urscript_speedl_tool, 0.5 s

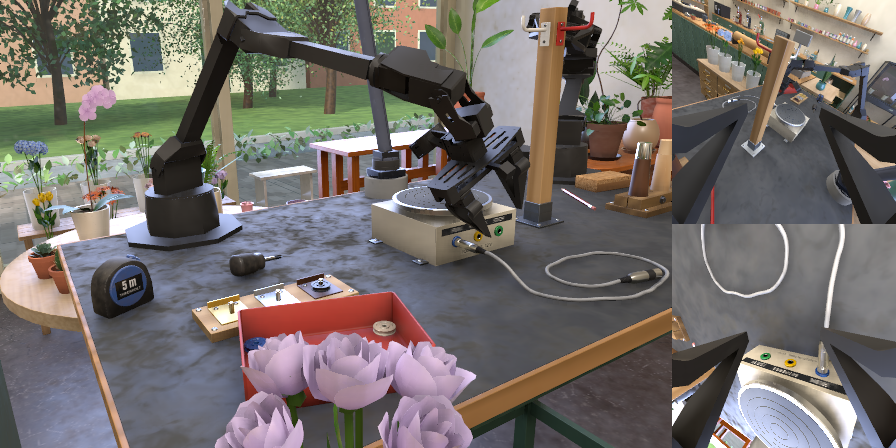R 228 221 741, 43 88 19, -76 46 -46, 66. L 448 -29 1156, -49 18 -85, -86 -27 43, 66. Camera 1184, -1 29 96, 100 3 0

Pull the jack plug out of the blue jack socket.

speedl(in_tool([-0.006, 0.007, 0.010, 0.00, -0.03, -0.01]), a=5) # right
rq_move(90) # right
speedl(in_tool([0.000, 0.000, 0.000, 0.00, 0.00, 0.00]), a=5) # left
rq_move(0) # left
